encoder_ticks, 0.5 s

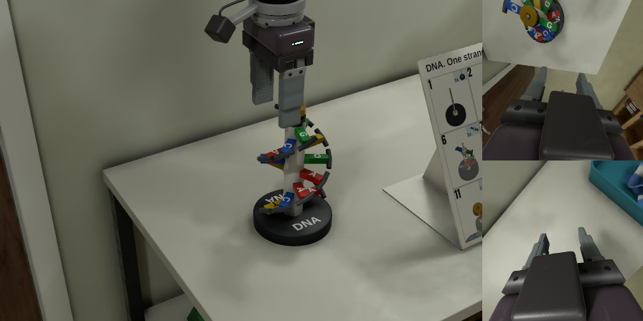R joints 69 25 46 99 -37 -29 9, 275 -558 1005, 46 -37 -80, -63 -78 0, 60. L joints 62 16 31 104 1 29 -156, 225 492 1078, 1 0 -100, -100 6 -1, 60. Torso joints 863. Base. Camera -444 941 1522, 72 -42 -55, -52 -86 -1
2828,2337,2576,3175,1622,1720,2153,60,2750,2230,2399,3234,2059,2377,272,60,863,0,0,2048

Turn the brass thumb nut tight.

2828,2337,2576,3175,1624,1720,2152,60,2807,2252,2387,3204,2046,2396,226,60,863,0,0,2048
